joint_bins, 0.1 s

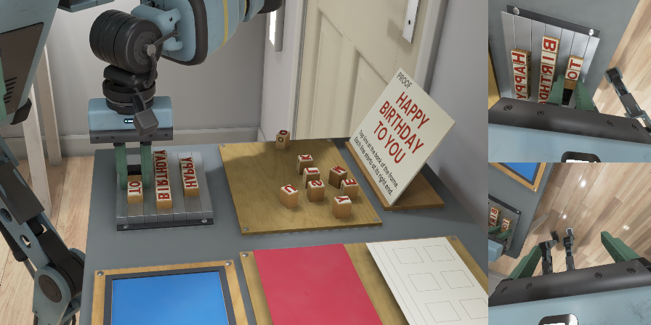R joints 143 49 -87 126 -68 97 -101, 386 -192 195, 0 0 -100, 0 -100 0, 110. L joints 120 23 -95 116 87 -86 48, 407 49 23, -1 0 -100, -70 -72 0, 20. Torso joints 340. Base. Camera 963 -470 493, -50 71 -51, 81 59 4

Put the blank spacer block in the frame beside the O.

128 128 128 128 128 128 128 255 128 128 128 128 128 128 126 74 128 128 128 128
